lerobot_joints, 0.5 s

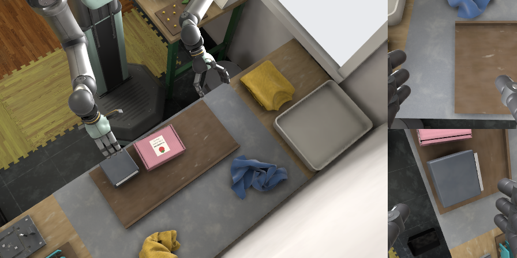R joints -6 -9 17 130 14 -104 -19, 457 -310 239, 33 6 -94, 92 -23 31, 99, tips 0 -59 145, 23 58 147, 0 58 147, -23 58 147. L joints 21 47 -79 121 47 -62 121, 511 164 192, 75 -1 -66, -9 -99 -8, 99, tips 0 59 145, 23 -58 146, 0 -57 147, -23 -58 147. Torso joints 916. Base. Camera 878 -431 1484, -20 30 -93, 64 76 11
{"right_j1.pos": -5.9, "right_j2.pos": -9.0, "right_j3.pos": 17.1, "right_j4.pos": 129.9, "right_j5.pos": 13.6, "right_j6.pos": -103.9, "right_j7.pos": -19.0, "right_grip.pos": 79, "right_thumb_x.pos": 0.0, "right_thumb_y.pos": -59.4, "right_thumb_z.pos": 145.3, "right_index_x.pos": 23.0, "right_index_y.pos": 57.6, "right_index_z.pos": 147.1, "right_middle_x.pos": 0.0, "right_middle_y.pos": 57.6, "right_middle_z.pos": 146.8, "right_ring_x.pos": -23.0, "right_ring_y.pos": 57.6, "right_ring_z.pos": 147.0, "left_j1.pos": 21.0, "left_j2.pos": 46.6, "left_j3.pos": -78.9, "left_j4.pos": 121.0, "left_j5.pos": 47.5, "left_j6.pos": -62.2, "left_j7.pos": 120.7, "left_grip.pos": 79, "left_thumb_x.pos": 0.0, "left_thumb_y.pos": 59.4, "left_thumb_z.pos": 144.9, "left_index_x.pos": 23.0, "left_index_y.pos": -58.3, "left_index_z.pos": 146.3, "left_middle_x.pos": 0.0, "left_middle_y.pos": -57.4, "left_middle_z.pos": 147.0, "left_ring_x.pos": -23.0, "left_ring_y.pos": -57.6, "left_ring_z.pos": 146.9, "t1.pos": 915.9, "forward.pos": 0.0, "left.pos": 0.0, "turn_left.pos": 0.0}

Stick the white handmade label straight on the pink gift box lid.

{"right_j1.pos": -5.9, "right_j2.pos": -8.9, "right_j3.pos": 17.0, "right_j4.pos": 130.0, "right_j5.pos": 13.6, "right_j6.pos": -103.9, "right_j7.pos": -18.9, "right_grip.pos": 79, "right_thumb_x.pos": 0.0, "right_thumb_y.pos": -59.8, "right_thumb_z.pos": 145.2, "right_index_x.pos": 23.0, "right_index_y.pos": 57.4, "right_index_z.pos": 146.9, "right_middle_x.pos": 0.0, "right_middle_y.pos": 57.5, "right_middle_z.pos": 146.7, "right_ring_x.pos": -23.0, "right_ring_y.pos": 57.5, "right_ring_z.pos": 146.9, "left_j1.pos": 20.7, "left_j2.pos": 47.3, "left_j3.pos": -78.3, "left_j4.pos": 121.5, "left_j5.pos": 46.8, "left_j6.pos": -62.1, "left_j7.pos": 121.1, "left_grip.pos": 79, "left_thumb_x.pos": 0.0, "left_thumb_y.pos": 60.1, "left_thumb_z.pos": 145.3, "left_index_x.pos": 23.0, "left_index_y.pos": -58.4, "left_index_z.pos": 146.2, "left_middle_x.pos": 0.0, "left_middle_y.pos": -57.0, "left_middle_z.pos": 146.9, "left_ring_x.pos": -23.0, "left_ring_y.pos": -57.9, "left_ring_z.pos": 146.9, "t1.pos": 915.9, "forward.pos": 0.0, "left.pos": 0.0, "turn_left.pos": 0.0}
